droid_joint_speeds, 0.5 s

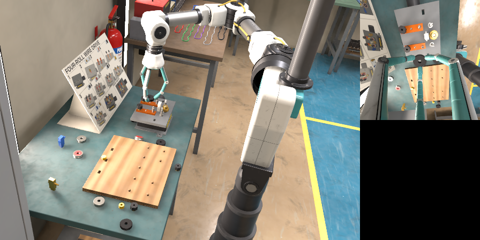R joints 100 64 -102 106 -88 85 75, 467 -281 167, 1 0 -100, -83 55 -1, 31, tips 0 -22 199, 19 11 199, -18 11 199. Torso joints 425. Camera 86 879 918, 17 -80 -57, -95 -29 12

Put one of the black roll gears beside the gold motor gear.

[-0.11, 0.20, -0.04, 0.16, -0.12, -0.11, -0.42, 0.91, 0.000, 0.000, 0.000, 0.000, 0.000, 0.000, 0.000, 0.000, 0.000, 0.000]
